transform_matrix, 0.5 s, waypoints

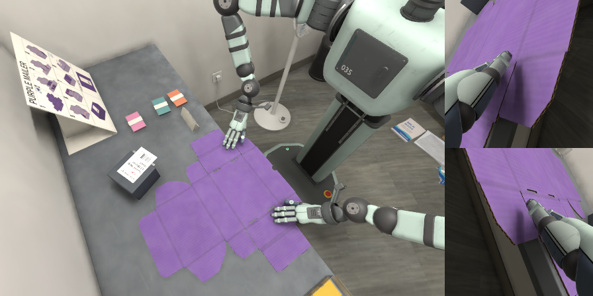R 369 -188 763, 6 3 -100, 85 52 7, 26, tips 47 87 62, 23 121 81, 4 131 83, -15 122 81. L 383 191 764, 5 -4 -100, -81 59 -7, 26, tips 47 -87 62, 23 -120 82, 4 -130 83, -15 -122 82. Base. Camera 689 197 1510, -27 -43 -86, -85 53 0
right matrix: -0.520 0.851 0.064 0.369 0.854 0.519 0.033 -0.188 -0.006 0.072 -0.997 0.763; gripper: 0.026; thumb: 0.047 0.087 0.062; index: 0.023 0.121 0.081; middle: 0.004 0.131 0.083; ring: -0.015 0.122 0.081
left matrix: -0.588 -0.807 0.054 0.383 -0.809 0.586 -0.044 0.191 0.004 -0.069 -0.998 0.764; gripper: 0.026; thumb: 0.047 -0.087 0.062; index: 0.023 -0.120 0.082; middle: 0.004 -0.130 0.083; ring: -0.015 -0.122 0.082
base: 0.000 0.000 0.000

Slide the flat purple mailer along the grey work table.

right matrix: -0.523 0.851 0.042 0.350 0.852 0.523 0.022 -0.191 -0.004 0.047 -0.999 0.759; gripper: 0.011; thumb: 0.046 0.087 0.062; index: 0.022 0.120 0.082; middle: 0.005 0.121 0.093; ring: -0.015 0.120 0.083
left matrix: -0.601 -0.799 0.027 0.365 -0.799 0.600 -0.037 0.189 0.014 -0.044 -0.999 0.760; gripper: 0.011; index: 0.022 -0.121 0.081; middle: 0.007 -0.120 0.095; ring: -0.015 -0.121 0.082
